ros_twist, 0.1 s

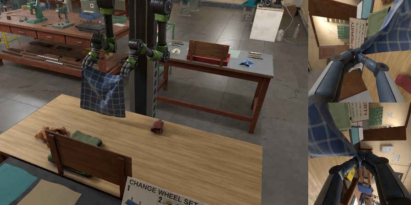R 524 -147 1167, 93 0 -36, 36 -1 93, 0, tips 0 -3 145, 12 3 147, -12 3 147. L 523 143 1167, 93 -1 -37, -37 0 -93, 0, tips 0 -1 143, 12 -4 148, -12 -1 145. Base. Camera 1743 806 1832, -80 -29 -53, -36 93 3

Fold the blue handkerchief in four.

right_twist: {linear: {x: 0.012, y: -0.015, z: -0.007}, angular: {x: 0.02, y: 0.02, z: 0.00}}
right_gripper: {position: 0.000}
right_thumb: {thumb_x: 0.000, thumb_y: 0.000, thumb_z: 0.000}
right_index: {index_x: 0.000, index_y: 0.000, index_z: 0.000}
right_middle: {middle_x: 0.000, middle_y: 0.000, middle_z: 0.000}
left_twist: {linear: {x: 0.012, y: -0.015, z: -0.004}, angular: {x: 0.00, y: 0.00, z: 0.00}}
left_gripper: {position: 0.000}
left_thumb: {thumb_x: 0.000, thumb_y: 0.000, thumb_z: 0.000}
left_index: {index_x: 0.000, index_y: 0.000, index_z: 0.000}
left_middle: {middle_x: 0.000, middle_y: 0.000, middle_z: 0.000}
cmd_vel: {linear: {x: -0.079, y: 0.051}, angular: {z: 0.00}}
